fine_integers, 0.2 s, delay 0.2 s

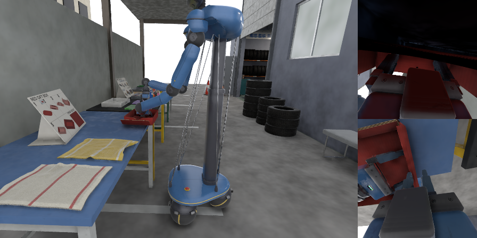R 459 -184 881, 0 -1 -100, -5 -100 1, 26. L 462 -147 821, -5 -88 -46, 100 -6 0, 94. Base. Camera 195 1505 1232, -2 -97 -26, -100 1 3
45901,-18364,88137,31345,-811,29,2615,46166,-14696,82060,16056,15185,-9710,9361,0,0,0

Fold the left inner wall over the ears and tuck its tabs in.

46050,-18511,86878,31366,-796,11,2668,45950,-14817,81062,16172,15394,-9587,9361,-9,10,3
